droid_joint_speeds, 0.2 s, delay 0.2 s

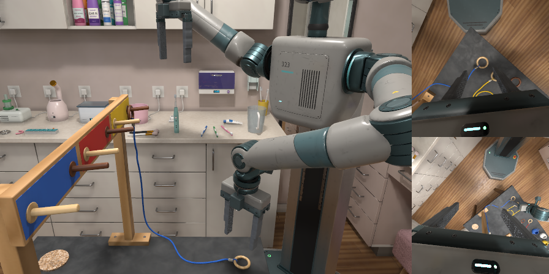R joints 143 50 -110 114 -51 97 -119, 449 -268 1347, 0 0 -100, 0 100 0, 128. L joints 88 30 -116 114 -102 62 -85, 497 101 884, -2 -7 -100, -14 99 -7, 76. Torso joints 798. Camera 1017 567 1447, -60 -72 -35, -77 64 0

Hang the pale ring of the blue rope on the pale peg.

[0.00, 0.00, 0.00, 0.00, 0.00, 0.00, 0.00, 0.00, -0.08, -0.02, -0.02, -0.06, -0.09, -0.02, 0.01, 0.41, 0.000]
